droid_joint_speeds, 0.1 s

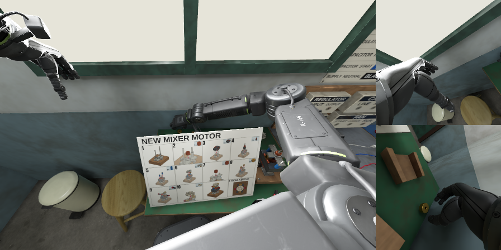R joints 87 40 -116 94 64 -20 -10, 580 -118 853, 40 -11 -91, 28 96 1, 36, tips 13 15 105, 20 63 105, 5 64 105, -8 34 55, -18 33 50. L joints 149 44 -124 110 100 -68 59, 499 177 1219, 0 0 -100, -100 0 0, 81, tips 13 10 103, 18 -89 104, 3 -90 105, -11 -90 102, -24 -88 86. Torso joints 723. Base. Camera 129 -24 1391, 63 -20 -75, -31 -95 0

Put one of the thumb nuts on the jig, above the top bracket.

[-0.17, -0.03, 0.04, -0.08, -0.20, 0.05, 0.09, 0.56, 0.000, 0.000, 0.000, 0.000, 0.000, 0.000, 0.000, 0.000, 0.000, 0.000, 0.000, 0.000, 0.000, 0.000, 0.000, 0.00, 0.00, 0.00, 0.00, 0.00, 0.00, 0.00, 0.00, 0.000, 0.000, 0.000, 0.000, 0.000, 0.000, 0.000, 0.000, 0.000, 0.000, 0.000, 0.000, 0.000, 0.000, 0.000, 0.000, 0.000, 0.000, 0.00]
